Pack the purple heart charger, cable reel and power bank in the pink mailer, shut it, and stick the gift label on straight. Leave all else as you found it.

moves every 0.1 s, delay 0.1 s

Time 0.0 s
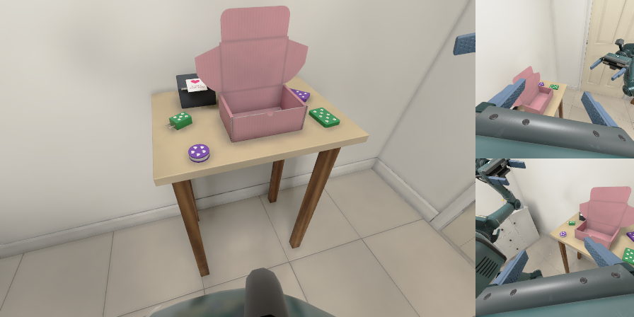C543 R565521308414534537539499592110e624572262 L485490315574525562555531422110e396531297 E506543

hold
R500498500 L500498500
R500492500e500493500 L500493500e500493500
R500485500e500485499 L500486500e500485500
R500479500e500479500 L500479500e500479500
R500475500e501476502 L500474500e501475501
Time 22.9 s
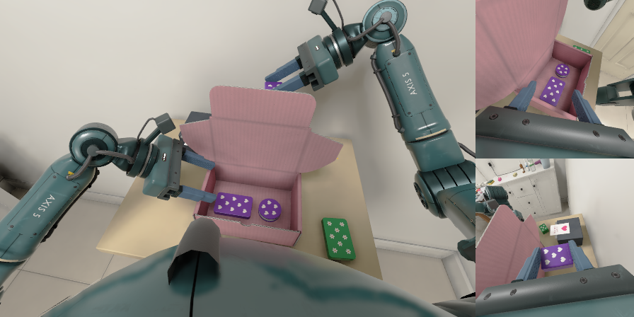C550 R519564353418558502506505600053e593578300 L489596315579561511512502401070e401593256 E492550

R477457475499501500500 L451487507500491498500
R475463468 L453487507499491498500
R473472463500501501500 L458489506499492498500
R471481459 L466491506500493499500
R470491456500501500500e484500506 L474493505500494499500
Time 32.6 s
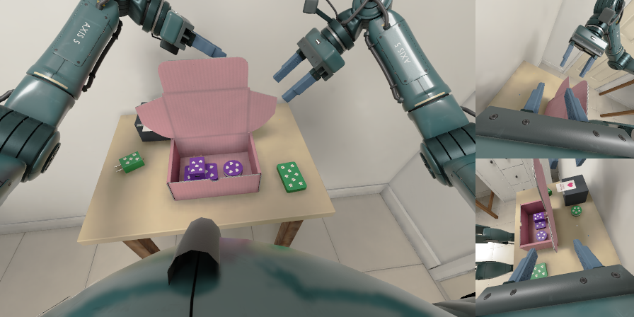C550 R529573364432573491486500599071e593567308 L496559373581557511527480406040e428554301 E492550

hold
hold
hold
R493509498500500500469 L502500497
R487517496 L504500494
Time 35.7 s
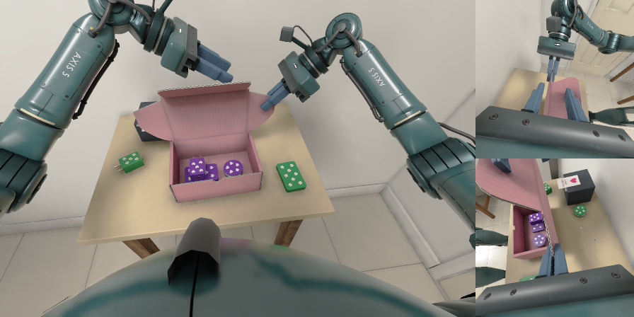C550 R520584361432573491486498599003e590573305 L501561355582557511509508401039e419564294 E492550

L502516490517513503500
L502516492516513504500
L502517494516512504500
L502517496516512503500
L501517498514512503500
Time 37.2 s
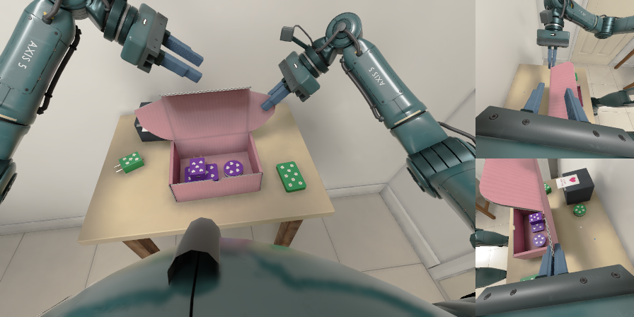C550 R520584362432573491487500599002e590573306 L480556353577563511504513401040e408561290 E492550

L448505497495497504500
L448509498495497504500
L450513498496497504500
L458525498496497505500
L468535498496497505500
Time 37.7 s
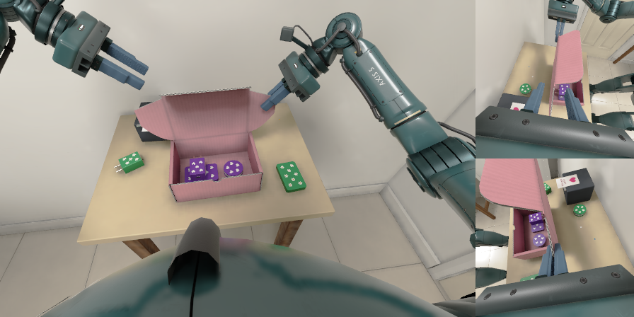C550 R520584362432573491487500599002e590573306 L453563352571569510510505401040e397560282 E492550

L477538499496497504500
L485535499496497503500
L501528501
L514523503
L518520502
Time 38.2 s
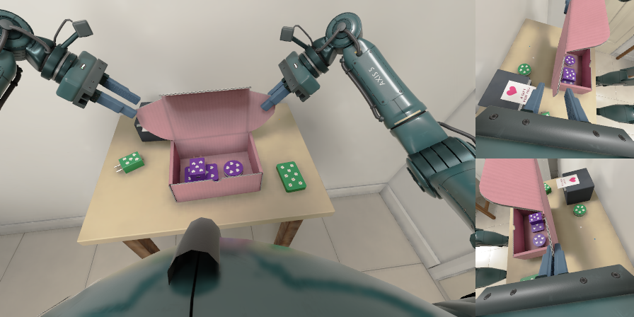C550 R520584362432573491487500599002e590573306 L448580352568573509513500401040e395565278 E492550

L515515502
L508508501
hold
hold
hold
hold
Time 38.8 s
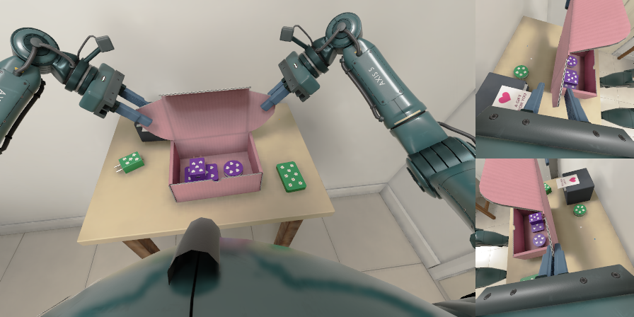C550 R520584362432573491487500599002e590573306 L453585352568573509513500401040e397568278 E492550

L500500500500500500460
hold
hold
hold
hold
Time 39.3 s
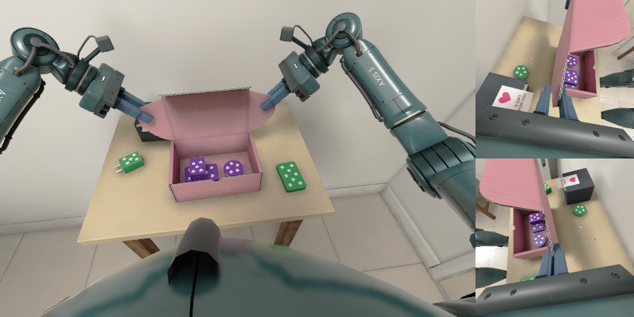C550 R520584362432573491487500599002e590573306 L453585352568573509513500401008e397568278 E492550

hold
hold
hold
R500500499500503500500 L501500498500495500500
R500499498500509500500 L502500495500486500500e491510485
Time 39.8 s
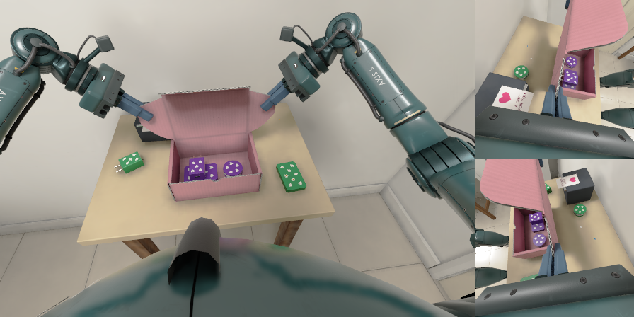C550 R520584361432573491487500599002e590573306 L453585352568573510514500401002e397568278 E492550

R499499495500517500500 L503501491499477500500
R499499491500525500500 L504501490499471500500
R498500490500531500500 L505501490499468501500
R496500489500535500500e514513480 L507502491498466501500
R495500489500536500500e506513485 L508502492498465501500e499507491
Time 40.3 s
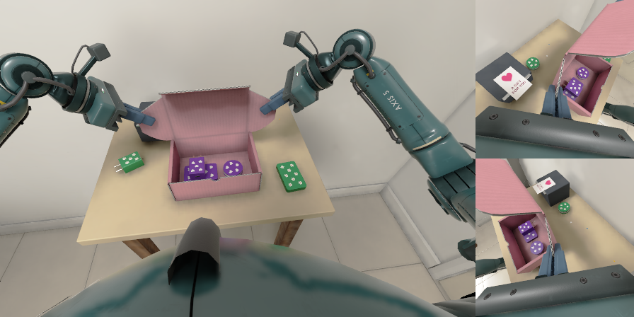C550 R519584357437573526538500593002e600579295 L456584347551573546566501425002e388573264 E492550

R493500490500535500500e497512493 L509502492498464501500e508511502
R491500492500536501500 L510503494499463500500
R490500493500536501500 L511503496499464500500
R489500494499536500500 L511503498498464500500
R489500495499536501500e465499521 L511503500498464500500e538505535
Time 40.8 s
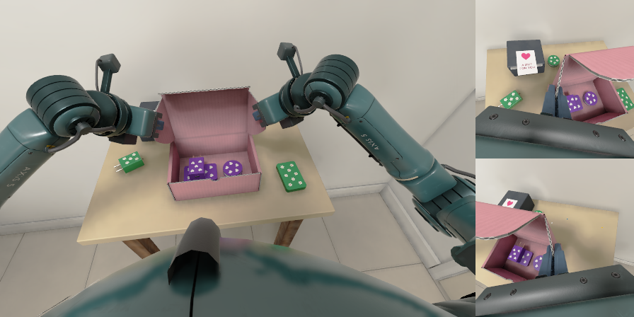C550 R515584353468573561588499547002e590586296 L461584344511572568599500484002e399579271 E492550

R489500497499533501500e469487525 L510503501498466500500e533493536
R490500499499529501500e470482525 L509503502498469500500e529484534
R493500500499521500500e477486518 L506502502499478500500e521486524
R496500500500510500500e489493508 L502503501499490500500e510494511
hold
